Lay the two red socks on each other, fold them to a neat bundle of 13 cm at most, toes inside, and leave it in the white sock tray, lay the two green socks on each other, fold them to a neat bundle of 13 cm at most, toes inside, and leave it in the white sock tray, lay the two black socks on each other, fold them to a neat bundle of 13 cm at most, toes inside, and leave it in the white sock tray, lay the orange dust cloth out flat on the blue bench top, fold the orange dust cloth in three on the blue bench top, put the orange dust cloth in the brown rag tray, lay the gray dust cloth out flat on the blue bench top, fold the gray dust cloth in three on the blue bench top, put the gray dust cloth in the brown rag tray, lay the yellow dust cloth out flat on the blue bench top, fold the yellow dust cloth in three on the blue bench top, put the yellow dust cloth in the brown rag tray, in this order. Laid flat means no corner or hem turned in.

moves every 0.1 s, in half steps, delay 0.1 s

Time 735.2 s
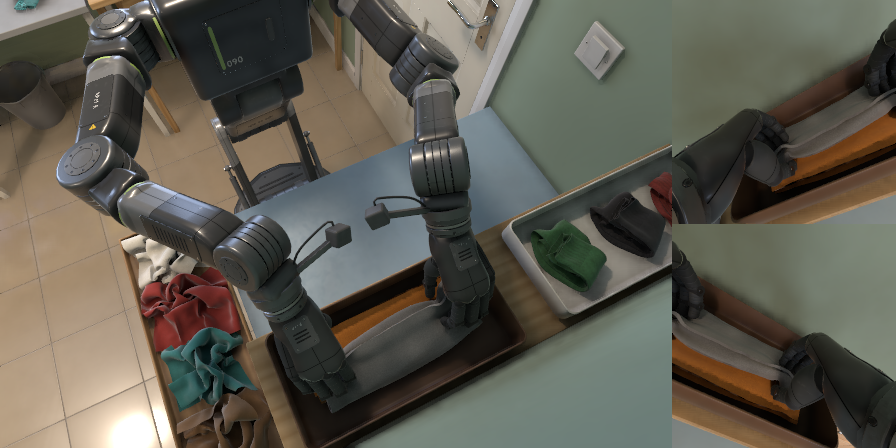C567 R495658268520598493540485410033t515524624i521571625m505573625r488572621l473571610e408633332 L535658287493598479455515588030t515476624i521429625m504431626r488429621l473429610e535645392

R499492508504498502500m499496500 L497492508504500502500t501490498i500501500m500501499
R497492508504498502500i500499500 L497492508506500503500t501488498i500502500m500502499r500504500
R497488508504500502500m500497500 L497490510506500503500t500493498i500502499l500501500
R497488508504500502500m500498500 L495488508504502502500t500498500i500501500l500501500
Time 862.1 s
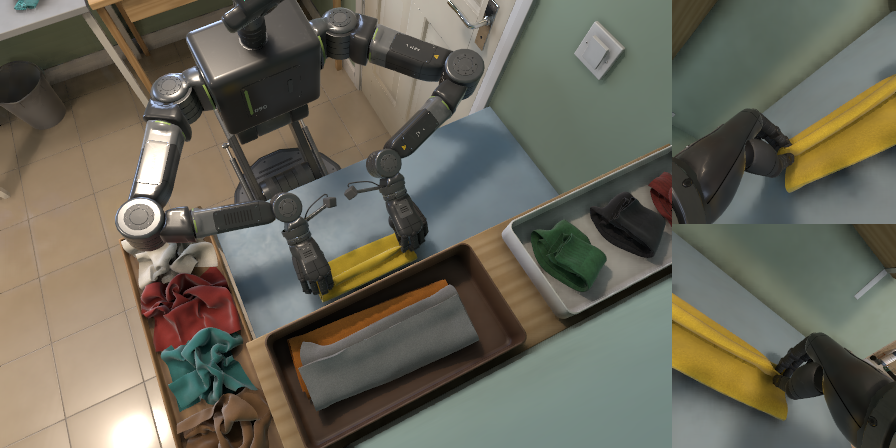C567 R486751321515594470541466415007t517537624i521559626m504558625r487558622l471562610e391699340 L536751345515594469459534585006t515465624i521443626m504443625r486439623l471440610e571702440

R495496508t498489500m500510500r500508500 L495496508t500510500i500490499m500489500r502495499l501494499
R495496508t500497500i500505500m500503500 L495496508t500503500i500497500m500495500l501497499
R495496508 L495496508r500500499
R495496508 L495496508t500499500
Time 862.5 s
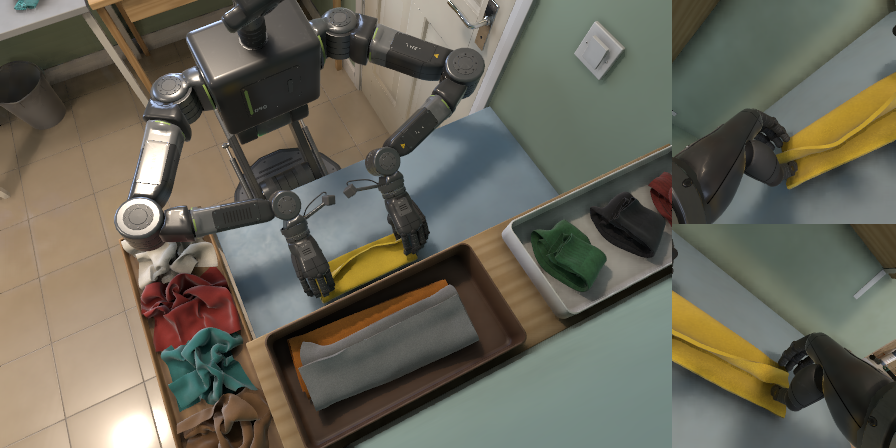C567 R485751322515594470541466415032t515523624i521570625m504570625r487569622l473572610e391699340 L536751346515594469459534585032t515477624i521430625m504430625r488430622l472430609e572702440

R497496510 L495496510i500501500
R497496510 L495496510
R495494510 L495496510
R495494510 L495496510
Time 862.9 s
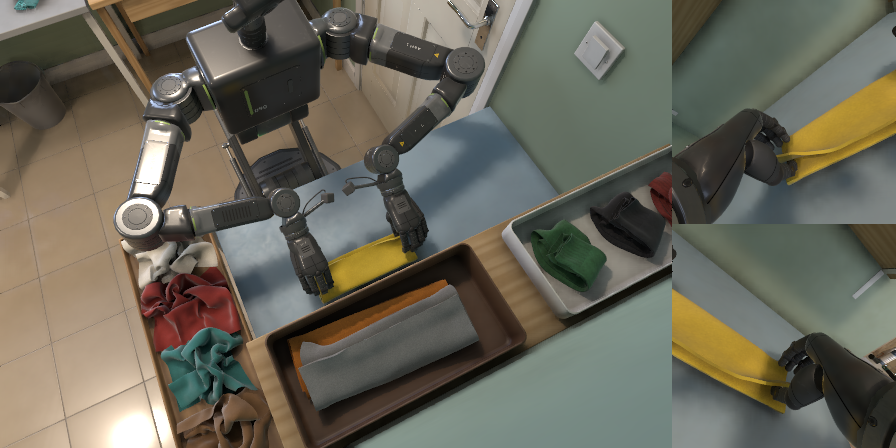C567 R484750323515594470541466415031t515524624i521570625m504569625r487570622l473572610e391699340 L535750347515594469459534585030t515476624i521431626m504430625r487430621l473428609e572702441

R495496510 L495496510
R495498510 L495496510
R495496512 L495496510
R493496511 L493494511
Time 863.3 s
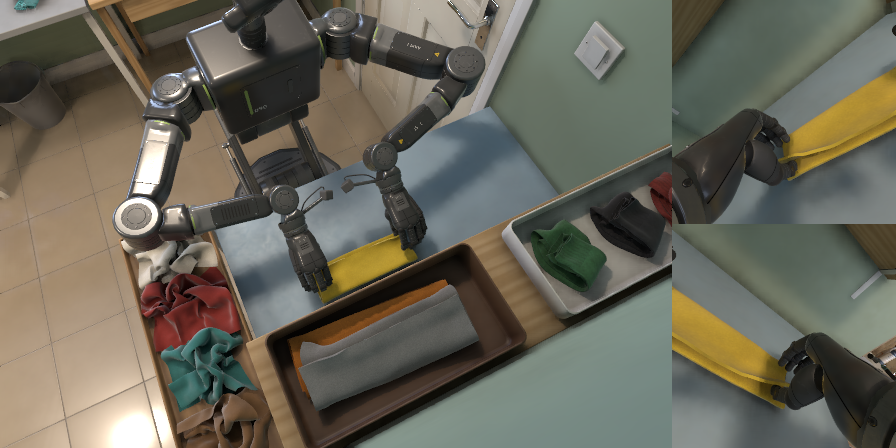C567 R483750325515594469541466415031t515524624i521570625m504569625r487570622l473572610e390699340 L534750349515594469459534585030t515476624i521431626m504430625r487430621l473428609e572702441

R493494511 L493494513
R493494511 L495494513
R495494513 L495494512
R495492513 L493492511502500500500
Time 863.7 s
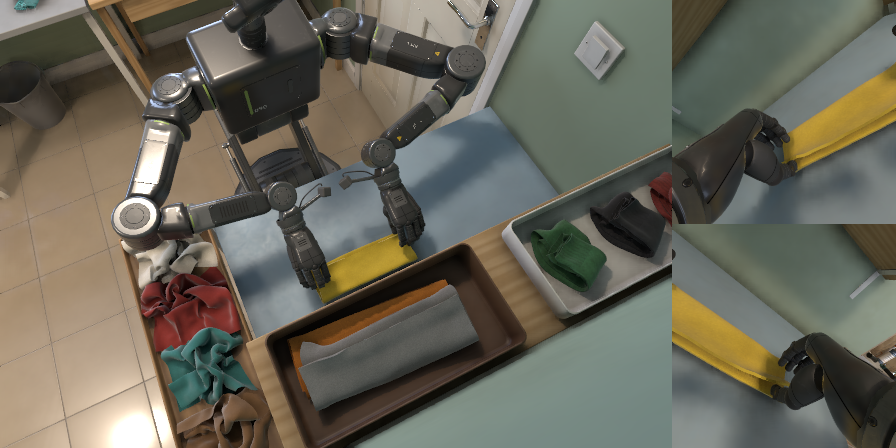C567 R482749327515594469541466415031t515524624i521570625m504569625r487570622l473572610e390699340 L533749351515594469459534585030t515476624i521431626m504430625r487430621l473428609e573702442

R495492513502500502500 L493490513
R493490513504500502500 L495488513504500500500
R493490513 L495490513504500502500
R495490510502500500500 L493492509
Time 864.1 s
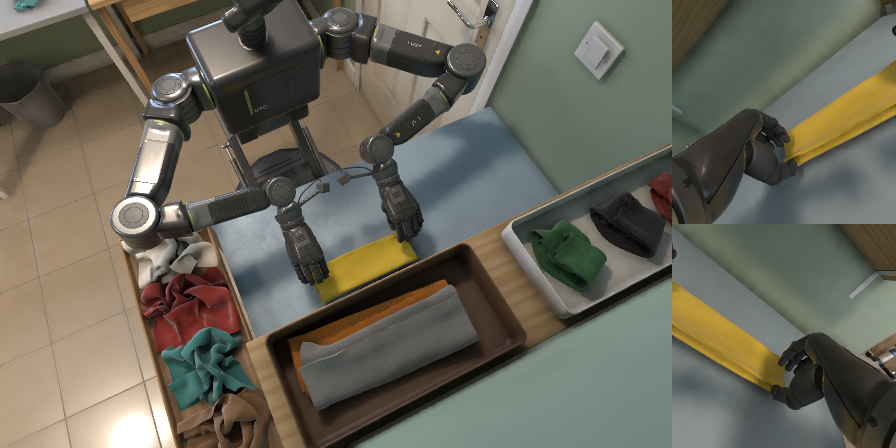C567 R481748330514595471541468415031t515524624i521570625m504569625r487570622l473572610e389698340 L532748354514595471459532585030t515476624i521431626m504430625r487430621l473428609e573700443

R497494508502500500500 L495494508
R498496504 L498496504502500500500
hold
L498498502
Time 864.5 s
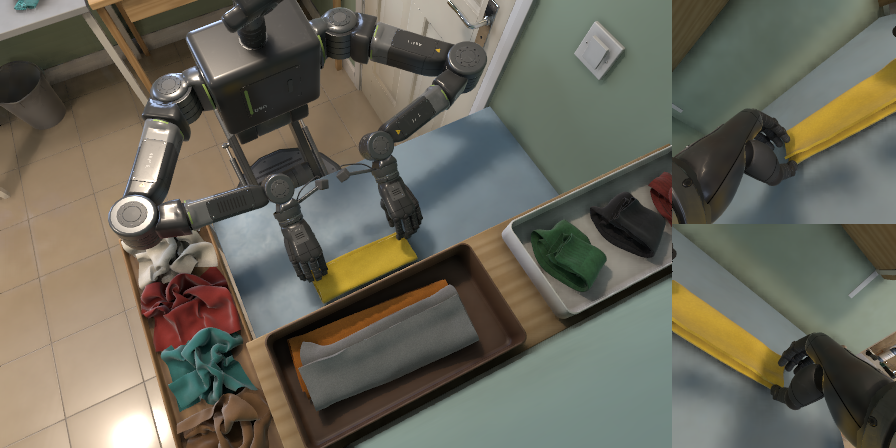C567 R481747331514595472541469414031t515524624i521570625m504569625r487570622l473572610e389697340 L532747355513595472459531586030t515476624i521431626m504430625r487430621l473428609e573700443

hold
hold
R498492504502500500500t500495500i500505500m500505500r500505500l500505500 L498494504500500502500t500505500i500495500m500495500r500495500l500495500
R495488508504500500500 L493488505502500504500
R495482512508500499500t500496500 L491482509503500506500m500496500e504484504
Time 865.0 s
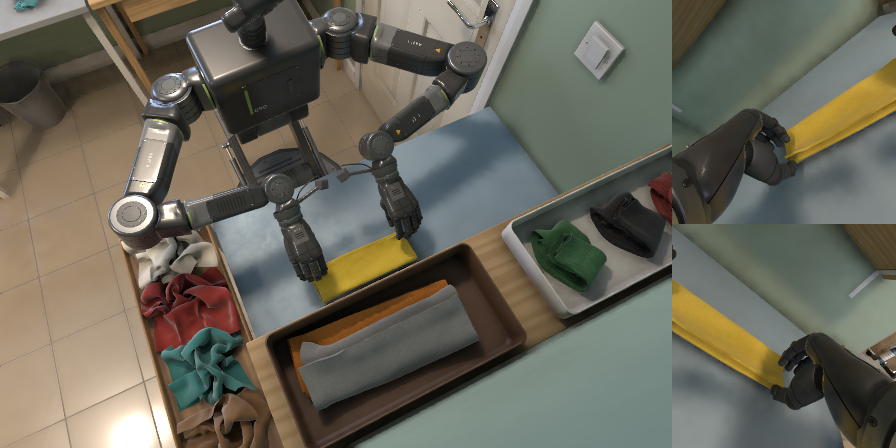C567 R480747331513595473541470414035t515522624i521572625m504572625r487572622l473574610e389697340 L531747355512595472458530586035t515478624i521428626m504428625r487428621l473426609e573700444

R493480513510500497500 L489480511503500508500e502482504
R493478513510500497500 L489478513503500508500
R493478511508500497500 L487478513505500509500
R495480512508500497500 L489478511505502509500
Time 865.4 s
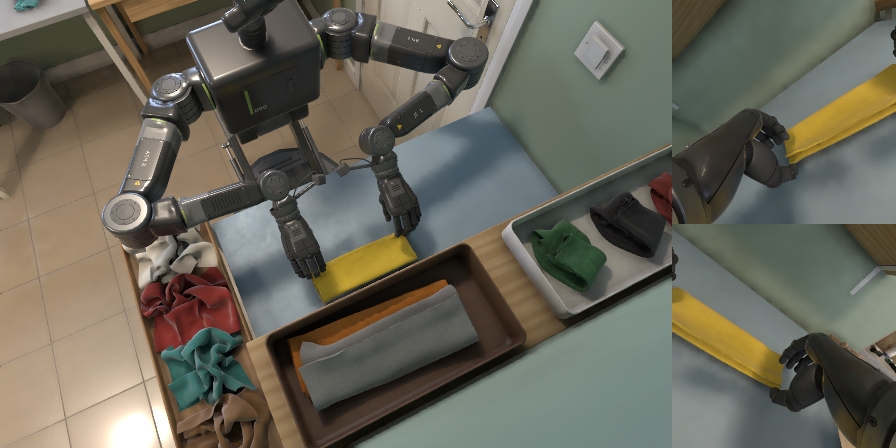C567 R480744333515596478541474413040t515520624i521575625m504574625r487574622l473577610e387695340 L529744357508596474457527586040t515481624i521426626m504426625r487425621l473424609e573697444

R495482510508500497500 L491482509503502508500
R495486510508500499500 L493484509501500506500
R495490508 L493488507502500504500
hold
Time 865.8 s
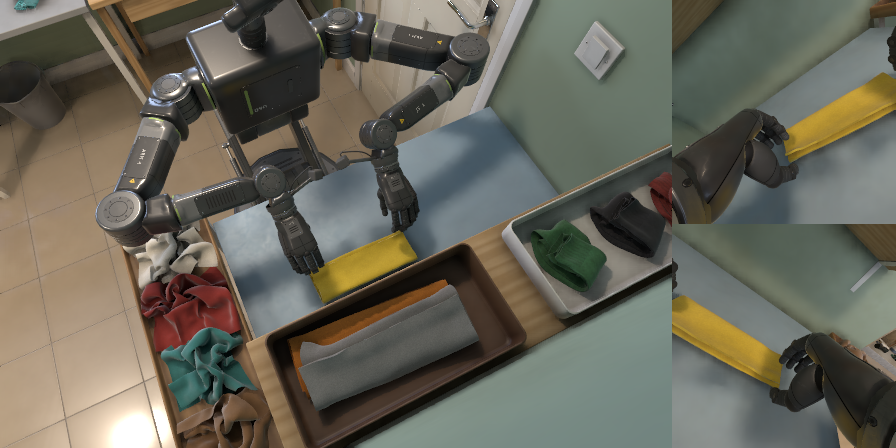C567 R479740335516597484541479411040t515520624i521575625m504574625r487574622l473577610e385694341 L527740359502597477456522587040t515481624i521426626m504426625r487425621l473424609e574695446

hold
hold
R504502498502500498500t500499500i500501500m500501500r500501500l500501500 L499502494500500502500t500501500i500499500m500499500r500499500l500498500
R511506495504500498500 L499508488502500504500
